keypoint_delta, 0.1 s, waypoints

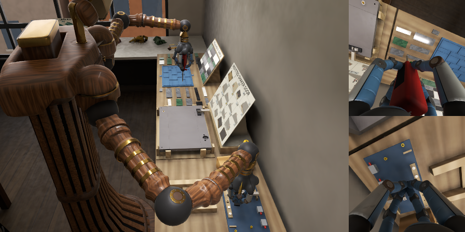R 284 1003 787, 0 100 0, -42 0 91, 3, tips 0 -11 179, 12 2 180, -2 11 180, -14 -1 180. L 59 816 1816, -2 100 0, -92 -2 38, 35, tips 0 30 176, 27 -2 176, -1 -25 176, -27 0 176. Base. Camera 1097, 0 57 82, 100 1 0

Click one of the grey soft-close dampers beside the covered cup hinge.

R517484488513501471484500532t500481500i521501500m500520500r482499499 L500499500513500494486500505t499476486i468502480m501530481r533501479 B501499500
